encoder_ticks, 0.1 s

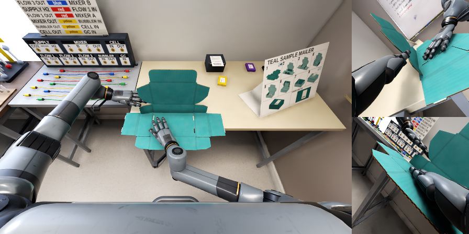R joints 9 21 -67 92 -45 -44 79, 450 74 811, 36 15 -92, 85 35 39, 30, tips 60 102 74, 33 143 96, 6 154 100, -22 145 97. L joints 35 41 -25 61 112 -76 -88, 601 218 892, 6 -42 -91, -9 90 -42, 26, tips 58 -103 74, 33 -140 100, 6 -151 104, -22 -144 97. Torso joints 738. Base. Head 0 55. Camera 121 -1 1482, 57 0 -82, 0 -100 0
2145,2286,1285,3093,1538,1553,2943,30,60,102,74,33,143,96,6,154,100,-22,145,97,2449,2518,1762,2738,3326,1183,1045,26,58,-103,74,33,-140,100,6,-151,104,-22,-144,97,738,0,0,2048,2048,2675

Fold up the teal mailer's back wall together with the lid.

2156,2283,1280,3087,1602,1541,2903,15,58,103,74,32,135,105,6,146,109,-21,137,105,2390,2574,1743,2873,3298,1202,1113,27,58,-104,74,34,-145,93,6,-154,100,-22,-144,97,738,0,0,2048,2049,2675
